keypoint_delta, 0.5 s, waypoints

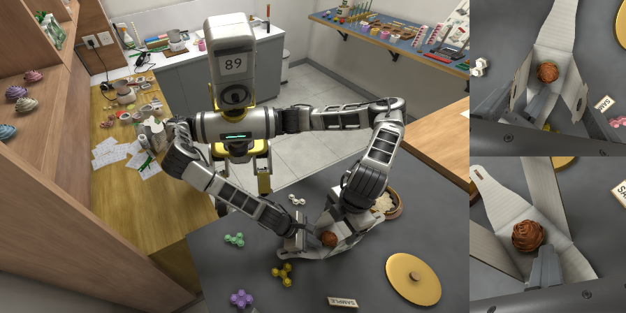R 200 704 236, 73 66 -16, -21 0 -98, 0. L 243 599 253, 0 100 0, 31 0 -95, 90. Base. Camera 721, -6 75 66, 100 9 0

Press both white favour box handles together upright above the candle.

R500504501499502501499502501 L500504499488500537511500465 B500500500
